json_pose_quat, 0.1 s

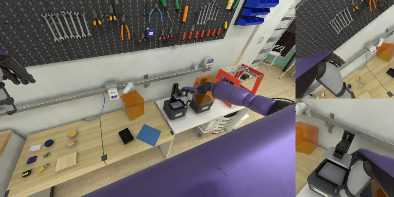R 780 -679 924, 0 27 -96, 100 0 0, 96, tips 26 18 218, 42 140 219, 11 140 219, -18 73 99, -38 72 89. L 658 341 1466, 0 0 -100, -100 0 0, 168, tips 26 19 216, 37 -182 218, 7 -183 219, -22 -184 213, -49 -181 180. Camera 113 -30 1788, 67 -26 -69, -36 -93 1
{"right": {"position": [0.780, -0.679, 0.924], "rotation": [0.097, -0.700, -0.701, -0.098], "gripper": 0.096, "thumb": [0.026, 0.018, 0.218], "index": [0.042, 0.140, 0.219], "middle": [0.011, 0.140, 0.219], "ring": [-0.018, 0.073, 0.099], "little": [-0.038, 0.072, 0.089]}, "left": {"position": [0.658, 0.341, 1.466], "rotation": [0.000, -0.707, 0.707, 0.001], "gripper": 0.168, "thumb": [0.026, 0.019, 0.216], "index": [0.037, -0.182, 0.218], "middle": [0.007, -0.183, 0.219], "ring": [-0.022, -0.184, 0.213], "little": [-0.049, -0.181, 0.180]}}

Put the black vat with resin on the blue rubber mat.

{"right": {"position": [0.779, -0.679, 0.932], "gripper": 0.082, "thumb": [0.028, 0.044, 0.216], "index": [0.041, 0.127, 0.218], "middle": [0.011, 0.127, 0.217], "ring": [-0.018, 0.076, 0.098], "little": [-0.038, 0.073, 0.089]}, "left": {"rotation": [0.000, -0.707, 0.707, 0.000]}}
